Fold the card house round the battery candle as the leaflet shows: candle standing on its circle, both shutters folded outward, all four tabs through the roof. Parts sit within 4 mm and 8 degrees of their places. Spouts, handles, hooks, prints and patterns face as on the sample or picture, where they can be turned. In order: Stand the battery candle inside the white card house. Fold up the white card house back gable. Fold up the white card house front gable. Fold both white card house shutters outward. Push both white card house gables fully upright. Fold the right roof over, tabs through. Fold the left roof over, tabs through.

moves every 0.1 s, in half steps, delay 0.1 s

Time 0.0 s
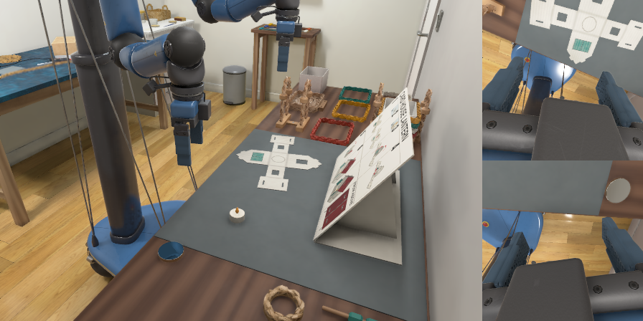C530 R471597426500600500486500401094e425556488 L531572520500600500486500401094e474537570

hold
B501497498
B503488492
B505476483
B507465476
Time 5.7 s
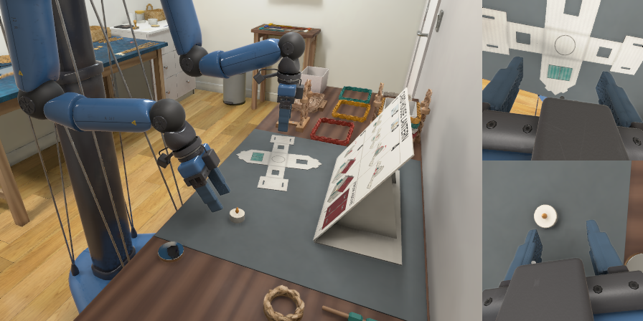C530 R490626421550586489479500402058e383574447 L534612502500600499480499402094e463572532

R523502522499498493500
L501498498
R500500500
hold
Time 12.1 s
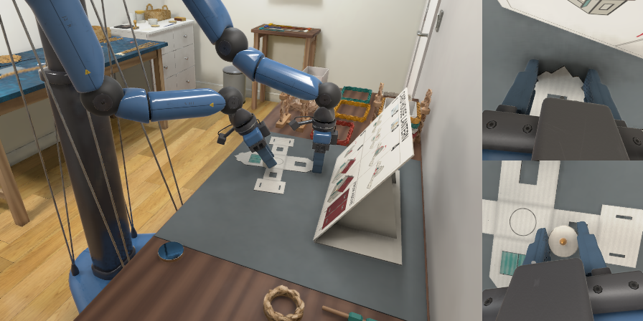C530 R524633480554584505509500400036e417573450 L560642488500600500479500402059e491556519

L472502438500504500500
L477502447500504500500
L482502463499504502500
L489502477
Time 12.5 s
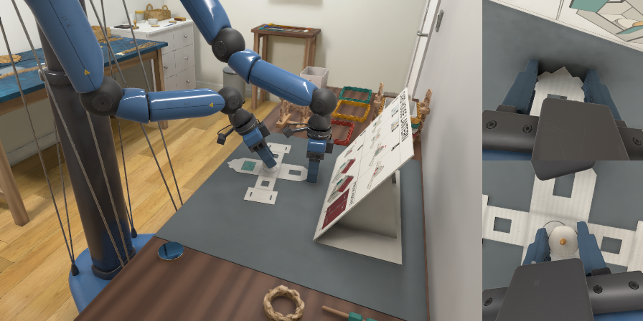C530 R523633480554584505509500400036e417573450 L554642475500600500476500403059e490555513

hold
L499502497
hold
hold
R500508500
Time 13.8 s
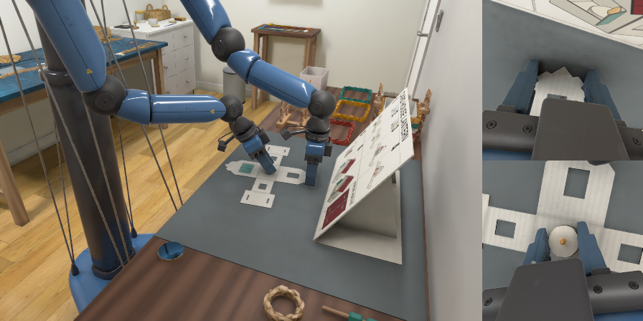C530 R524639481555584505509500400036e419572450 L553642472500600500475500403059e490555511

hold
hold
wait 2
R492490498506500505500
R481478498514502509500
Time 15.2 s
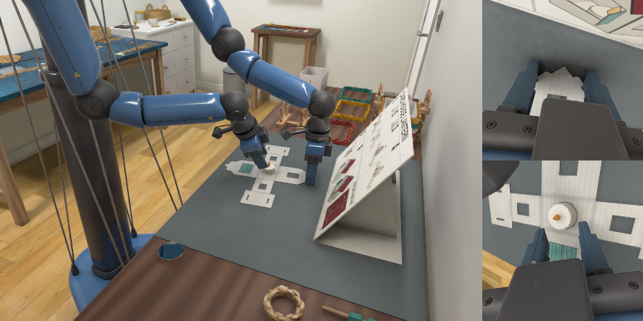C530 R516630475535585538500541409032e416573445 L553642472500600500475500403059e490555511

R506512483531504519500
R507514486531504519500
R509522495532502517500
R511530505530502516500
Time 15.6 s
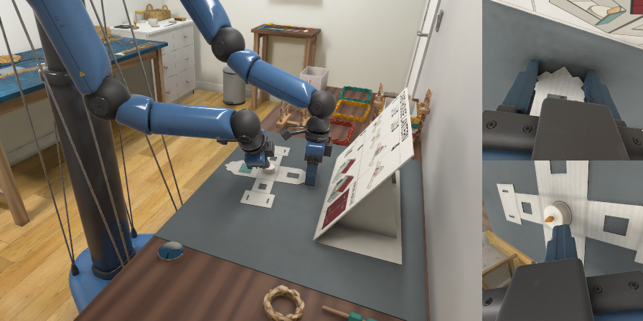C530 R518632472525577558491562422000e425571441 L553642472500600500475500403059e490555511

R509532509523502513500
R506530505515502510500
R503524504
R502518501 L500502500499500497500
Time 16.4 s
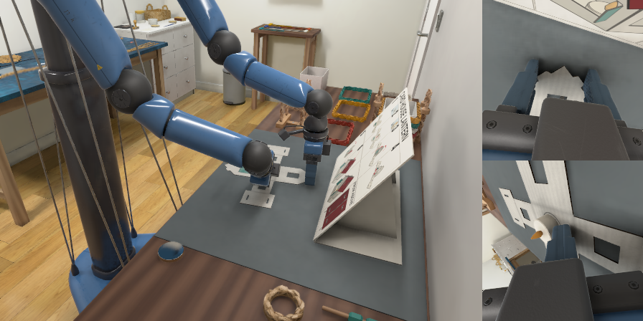C530 R520640473519566573483575436000e438566438 L553641472505600499475500403059e486558513

L482456505496500489500
L476452509
L469454510
L462456511
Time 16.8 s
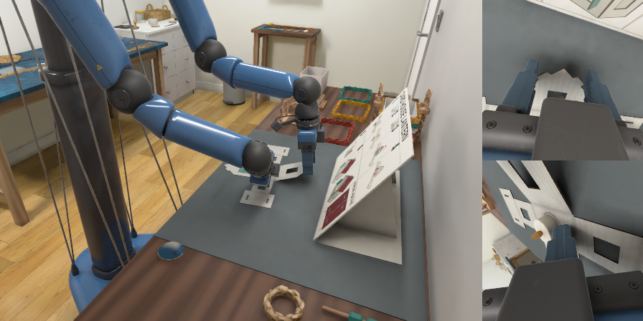C530 R520640473519566573483575436000e438566438 L550632472514599496475500403059e476565519

L456462513
L451470514
L447478515
L442486515
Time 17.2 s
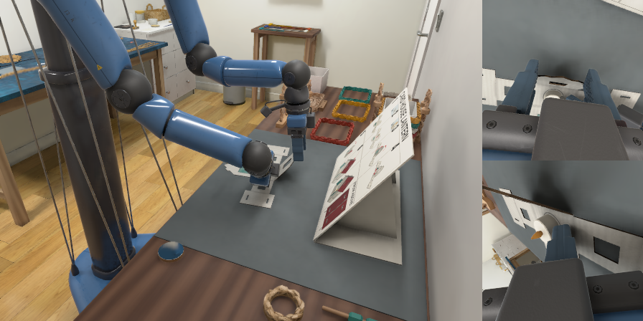C530 R520640473519566573483575436000e438566438 L543623474514599496475500403059e468569523

L439494516
L441502516
L454508513
L467510509
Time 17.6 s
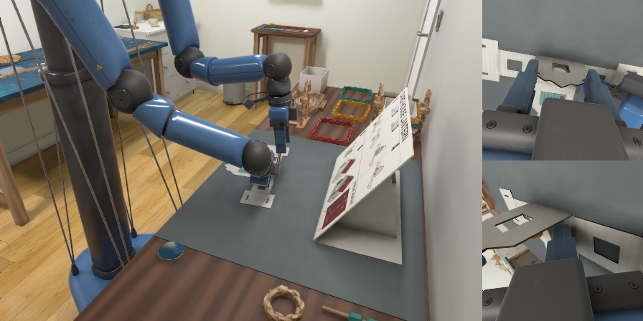C530 R520640473519566572483575436000e438566438 L529619478514599496475500403059e459572528

L484510506
hold
hold
L502506501
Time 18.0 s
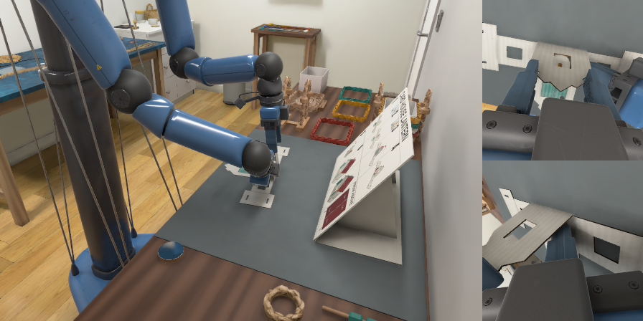C530 R520640473519566572483575436000e438566438 L525620479513599496475500403059e455573530

hold
L502506501500500500511
hold
hold
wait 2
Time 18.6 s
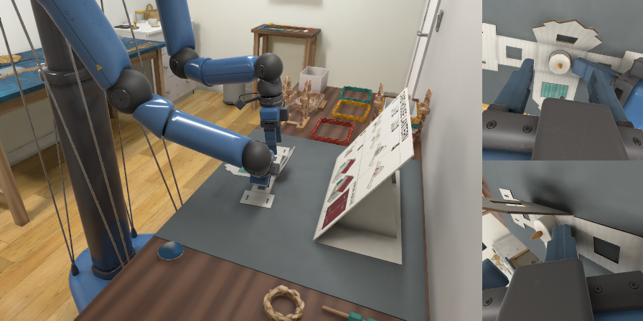C530 R520640473519566572483575436000e438566438 L525621479513599496475500403070e455573530

hold
hold
hold
L482508505501500503497
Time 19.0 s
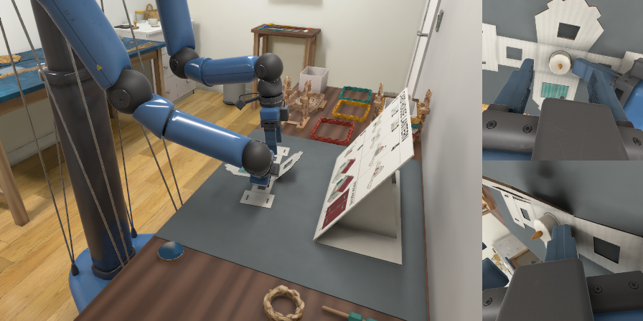C530 R520640473519566572483575436000e438566438 L525621479513599496475500403070e455573530

L457520511502500505497
L435532516502500505500
L417540521503502508500
L409544523504500511500
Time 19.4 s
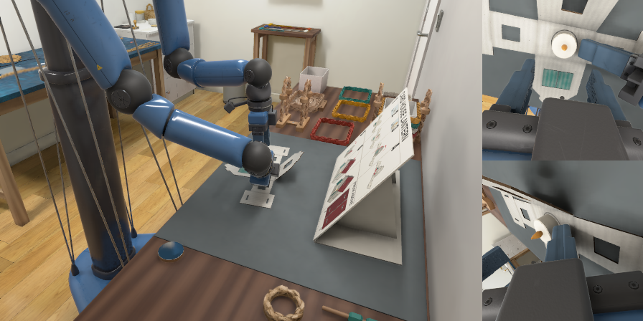C530 R520640473519566573483575436000e438566438 L514626482510600498475500403067e450574534

L409544523503500512500
L417542521502500510500
L430540518501500507500
L455538512501500507500
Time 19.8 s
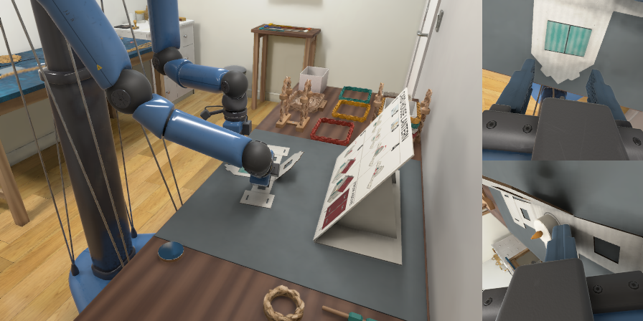C530 R520640473519566572483575436000e438566438 L495635487502600500474500403067e439575544

L480534506
L496524500
L500516500
L503508499
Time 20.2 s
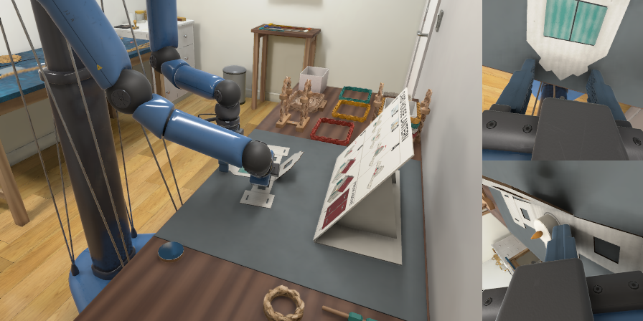C530 R520640473519566572483575436000e438566438 L490642488500600500474500403067e436575546

hold
hold
L503502499500500500490
hold
hold
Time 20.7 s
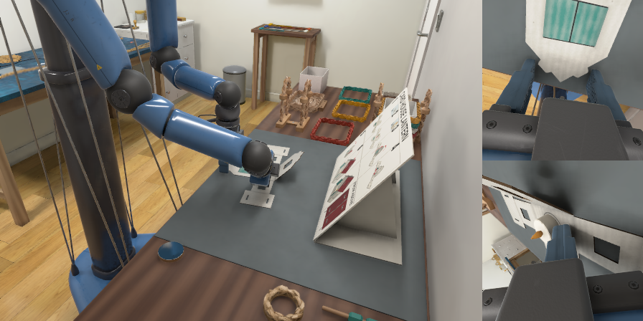C530 R520640473519566572483575436000e438566438 L490642488500600500474500403067e436575546

hold
hold
hold
L503496499502500505500
L503488499503500512500
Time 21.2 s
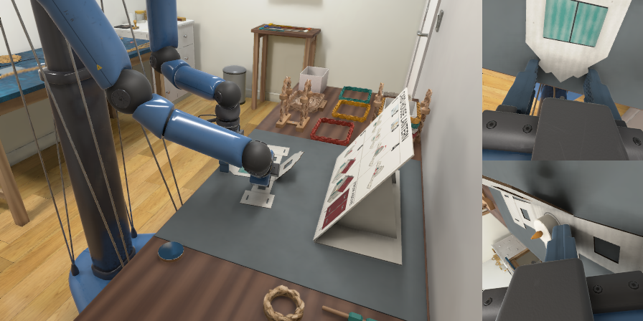C530 R520640473519566572483575436000e438566438 L490642488500600500474500403059e436575546

L505478498504500515500
L510468498505500518500
L515456496
R499506502 L523448493501500503500
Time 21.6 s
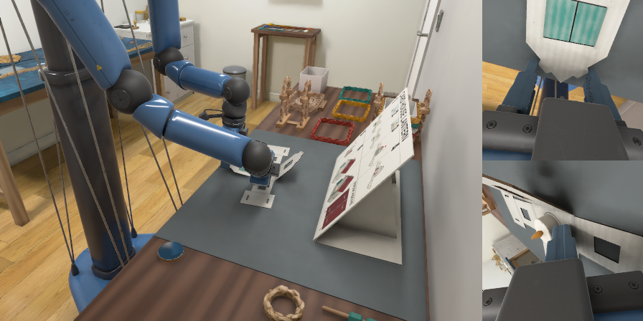C530 R520640473519566572483575436000e438566438 L491638488488599503474500403059e441575542

L530448492
L536452489
L544460487498500495500
L549466486497500492500
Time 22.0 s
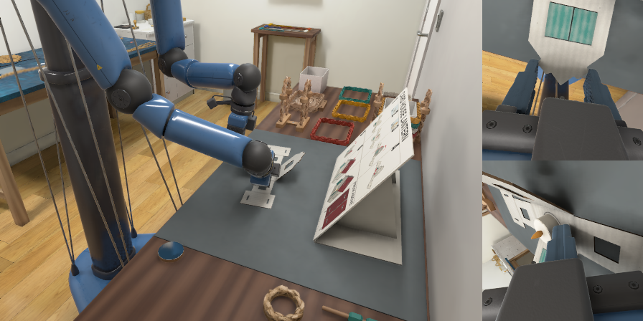C530 R520640473519566572483575436000e438566438 L496627487486599504474500403059e445575538

L554474484496500489500
L559482484497500488500
L561492483495500487500
L559500484495500487500
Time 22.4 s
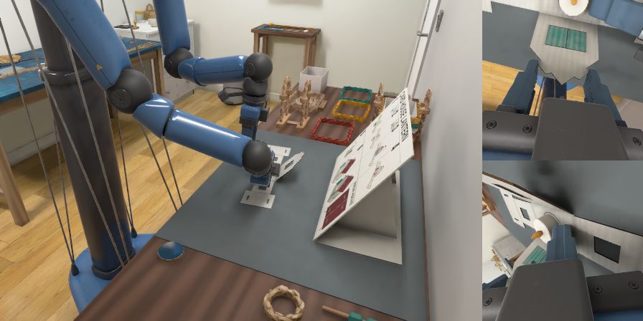C530 R520640473519567572483575436000e438566438 L507620484492600503474501403059e451574533

L548506487498500490500
L533508491499500493500
L518506495
hold
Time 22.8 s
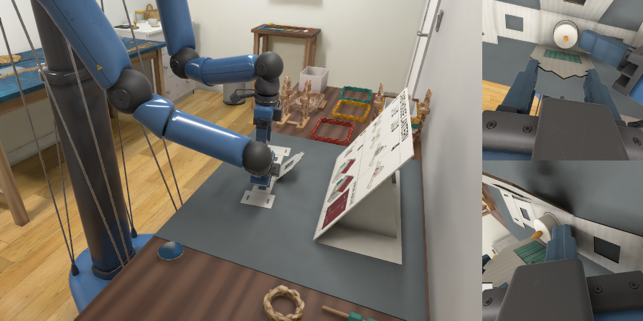C530 R520640473519566572483575436000e438566438 L517620481499600501474501403059e456573530

hold
L500504500498500499500
hold
L500504500498500499500
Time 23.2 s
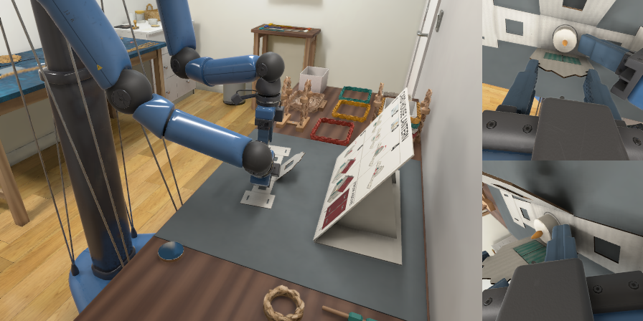C530 R520640473519566572483575436000e438566438 L518620481500600501474501403059e456573530

L495504502497500492500
L488502503496500485500
L482502505493500477500
L478504505492500470500
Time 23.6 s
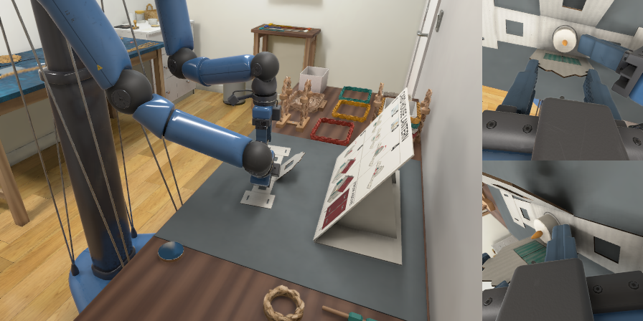C530 R520640473519566572483575436000e438566438 L517620481506600499474500403059e452574532

L475504506491500467500
L474506508491500467500
L475506506491502467500
L475508506492502465500
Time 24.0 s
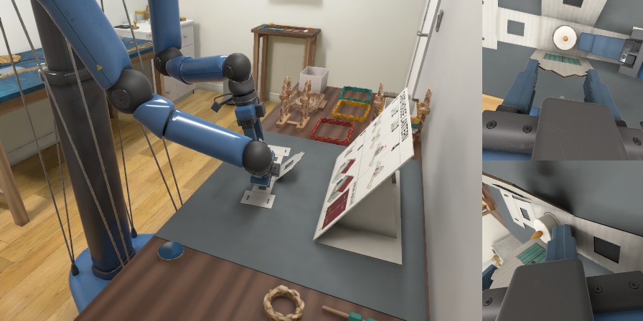C530 R520640473519566572483575436000e438566438 L512621483530595492475500403059e439575544

L477510507492500465500
L477510507491500467500
L478512505491502467500
L480512506492502465500
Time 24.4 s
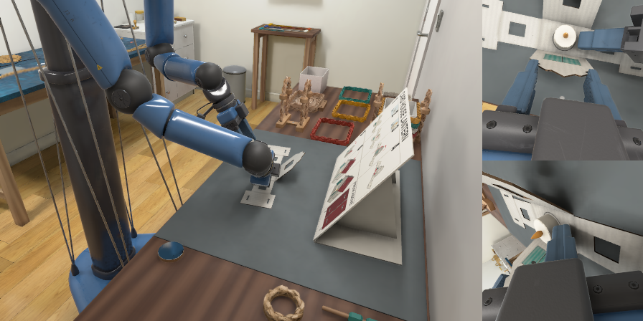C530 R520640473519566572483575436000e438566438 L507622484551585487475500403059e430573558

L480514506492500465500
R497504501 L480514506493500468500
R496498500496500503500 L485512504494502475500
R496490500494500504500 L490508502495502482500
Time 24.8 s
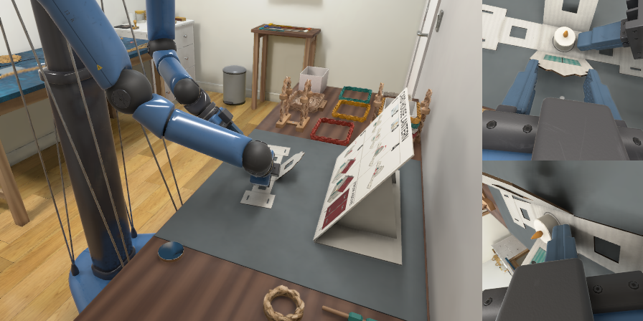C530 R520640473519566572483575436000e438566438 L502625485573566481475500403059e430570569

R493482501486498507500 L493504501
R488476501480496510500
R486476502473496514500 L500500500500500500500
R485480504471498515500 L500500500
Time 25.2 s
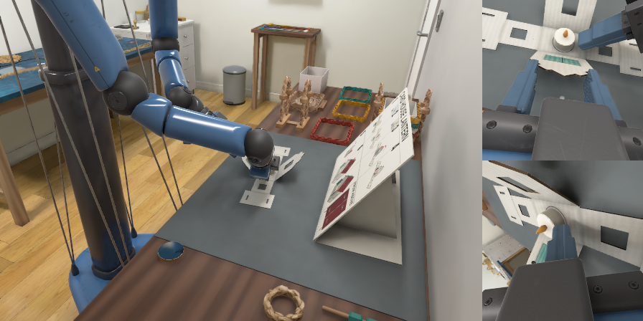C530 R518637473515574566480567429000e434567440 L500626486578559479475500403059e432570571

R489484508468498516500
R492488512468496516500
R495492515469496514500
R494498517470496517500
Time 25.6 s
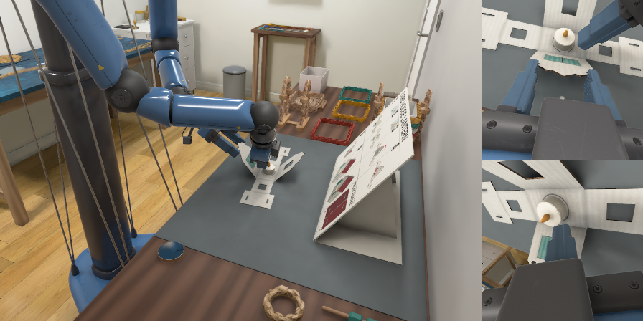C530 R516633474505587549475549416000e435567444 L500626486578559479475500403059e432570571

R493498519470496517500
R493498519469496514500
R494498517469496514500
R494496517471498515500
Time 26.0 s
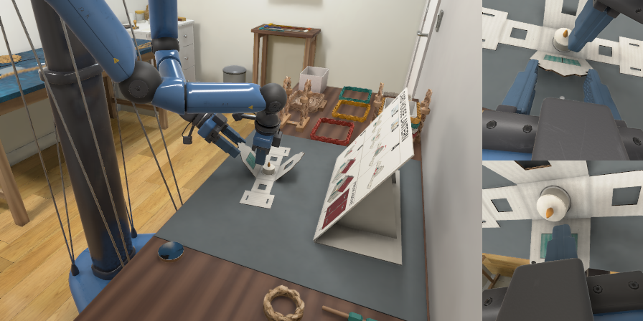C530 R514633479491597524474521406000e442563451 L500626486578559479475500403059e432570571

R496498514476498513500
R498498510483498508500
R497498505491498505500
hold
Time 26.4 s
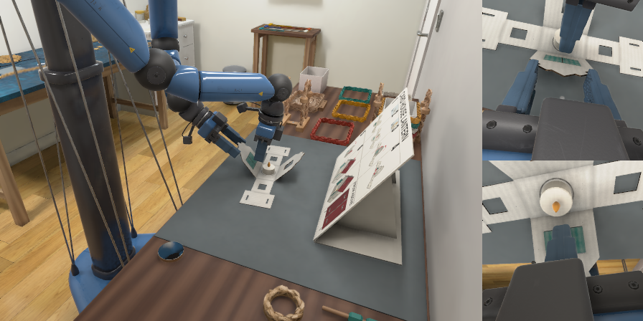C530 R514632482482598506474501403000e449558457 L500626486578559479474500403059e432570571

hold
hold
hold
R497504501
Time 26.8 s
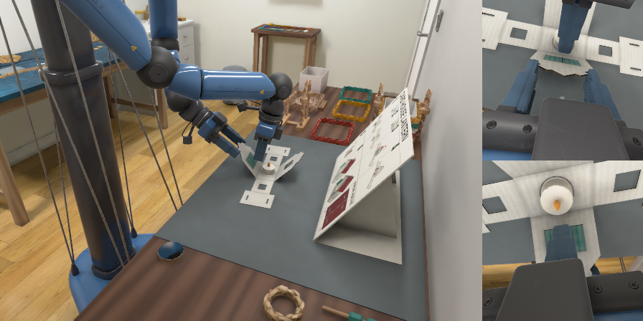C530 R513632482481598505475500403000e449558458 L500626486578559479475500403059e432570571

R490508502501502498500
R485512504
R483514503
R483514503
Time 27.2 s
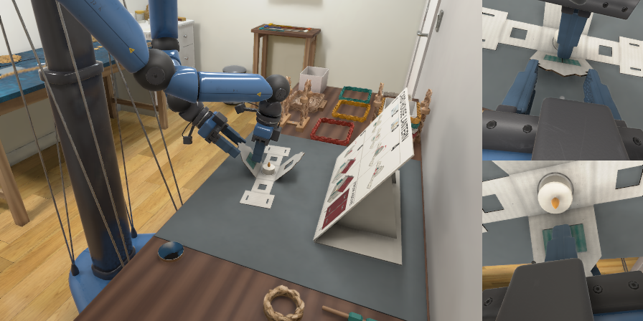C530 R512634482482598505474500403000e447559457 L500626486578559479474500403059e432570571

R486510502500502500538
R493506501
R497506501
R498502499
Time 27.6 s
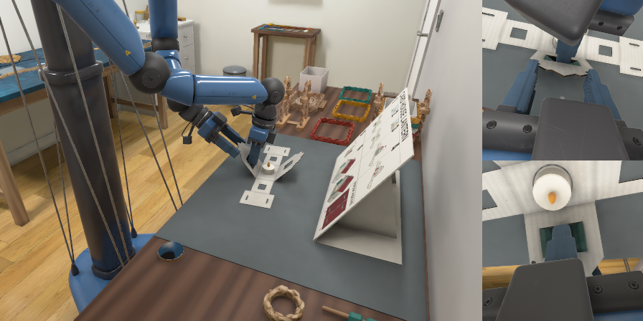C530 R509636483482598505473500404002e445561457 L500626486578559479475500403059e432570571

hold
hold
hold
L499500502500500500509
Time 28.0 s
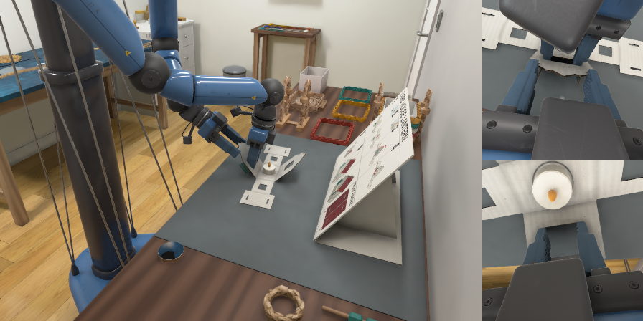C530 R509636483482598505473500404036e445561457 L500626485578559479474500403059e432570571

hold
hold
hold
R500498500
hold
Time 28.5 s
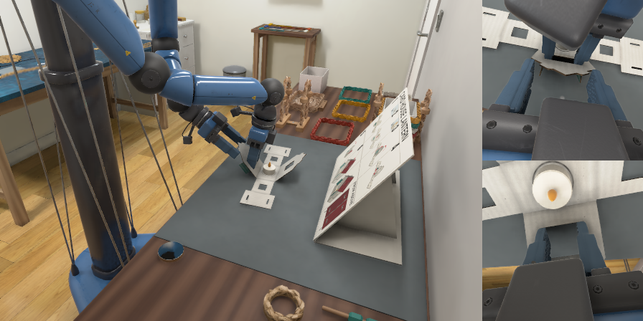C530 R509636483482598505473500404036e445561457 L500626486578559479474500403068e432570571

L496504500501500503500
L486510502502500505500
L482514505503502508460
L483518503503502512460
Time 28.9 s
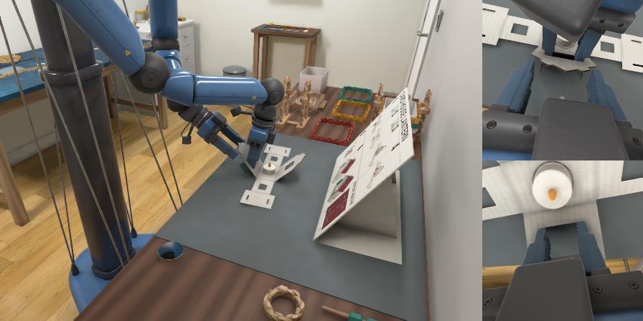C530 R509636483482598505473500404036e445561457 L499627486577560480474500403068e432570572

L490518502503500512460
L501516498504500511500
R500500500 L510516498502500510460
L512516497500500509474
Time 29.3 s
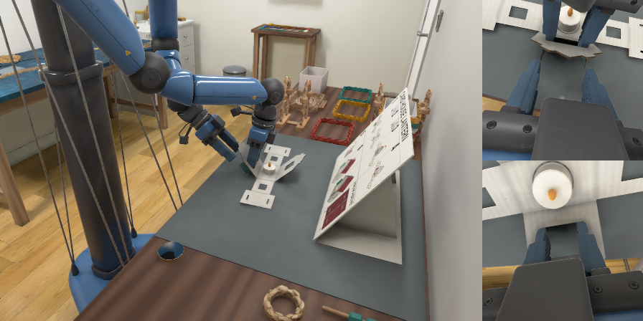C530 R509636483482598505473500404036e445561457 L497631486571567481474500404046e431570571

L514518498501500507500
L518522495503500504500
L516518494501500503500
L512514497501500503500
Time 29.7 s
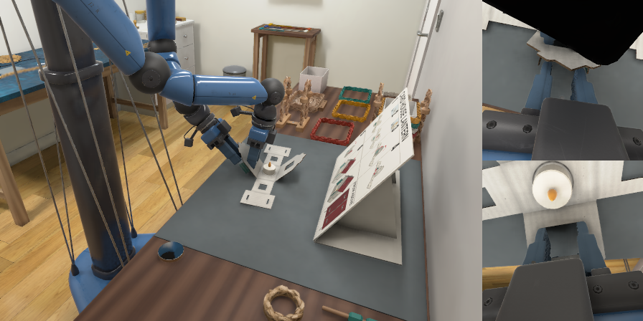C530 R509636483482598505473500404036e445561457 L500635486568571481474500404027e430571567

L507508499502500501540
L503502499500500500540
L500500500500500500540
L500500500500500500540
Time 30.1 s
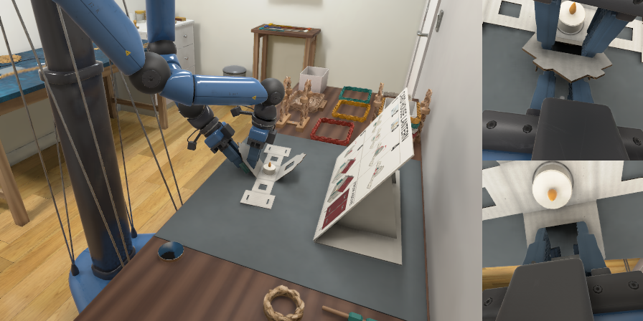C530 R509636483482598505473500404036e445561457 L502638485567572482474500404020e430572564

L500498500500500500540
L500498500500500500538
hold
hold
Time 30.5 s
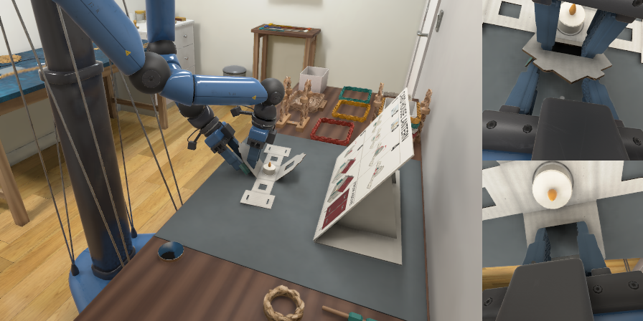C530 R509636483482598505473500404036e445561457 L502637485567572482474500404055e430572564

hold
hold
L503498499
L505496498
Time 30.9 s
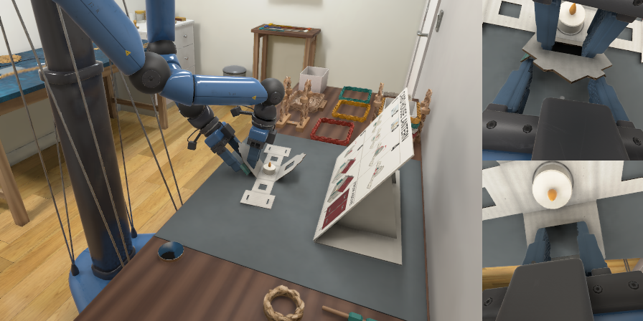C530 R509636483482598505473500404036e445561457 L502637485567572482474500404071e430572564

L508492497
L510492498
L508494497
hold
